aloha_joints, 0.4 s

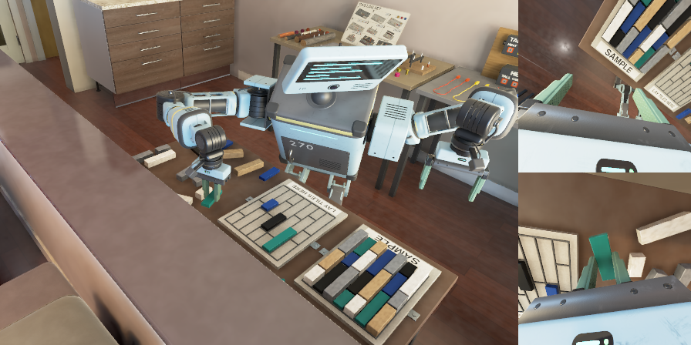R joints 134 49 -89 108 -83 95 -118, 508 -236 61, 0 0 -100, -5 -100 0, 27. L joints 18 125 37 95 125 -101 25, 453 411 260, 0 0 -100, 0 -100 0, 110. Torso joints 268. Base. Camera 1373 210 842, -77 -26 -58, -36 93 6
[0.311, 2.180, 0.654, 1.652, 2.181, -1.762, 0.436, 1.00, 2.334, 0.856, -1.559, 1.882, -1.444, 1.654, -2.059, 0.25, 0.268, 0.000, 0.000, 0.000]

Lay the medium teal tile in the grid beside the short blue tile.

[0.310, 2.180, 0.653, 1.653, 2.180, -1.760, 0.436, 1.00, 2.385, 0.724, -1.548, 2.035, -1.368, 1.644, -1.617, 0.18, 0.269, 0.000, 0.000, 0.000]
